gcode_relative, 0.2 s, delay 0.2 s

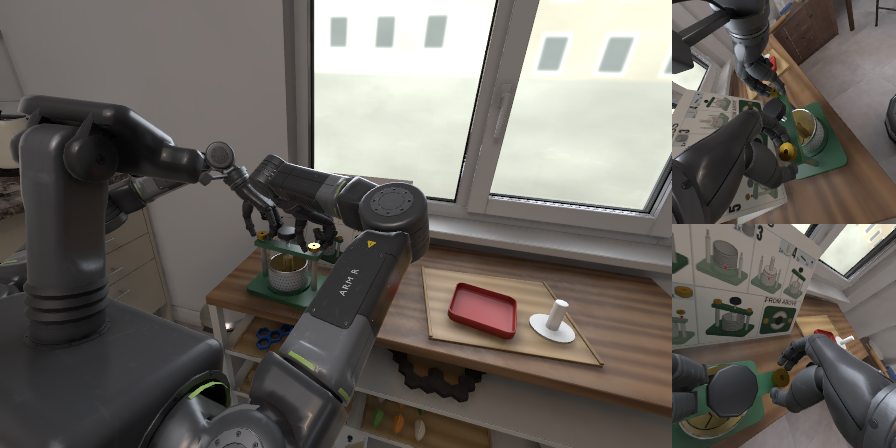R 586 -46 157, 0 0 -100, 77 -64 0, 35, tips 15 22 124, 24 72 125, 6 72 125, -10 41 65, -21 39 59. L 587 111 156, 0 0 -100, -14 99 0, 35, tips 15 -22 124, 23 -72 125, 6 -72 126, -10 -40 66, -21 -40 59. Base. Camera -25 -341 539, 84 33 -43, 38 -93 3

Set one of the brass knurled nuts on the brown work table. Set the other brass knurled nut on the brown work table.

T1 G91 G1 X0.8 Y-0.1 Z-0.2 A0.0 B-0.1 C0.2 S33.4
T1 M100 (thumb) -0.1 2.1 0.0
T1 M100 (index) 0.0 -1.4 0.0
T1 M100 (middle) 0.0 -2.0 0.0
T2 G91 G1 X0.4 Y-0.3 Z-0.4 A0.2 B-0.1 C0.1 S32.9
T2 M100 (thumb) -0.1 -1.3 0.0
T2 M100 (index) -0.5 2.6 -0.5
T2 M100 (middle) 0.0 2.5 -0.5
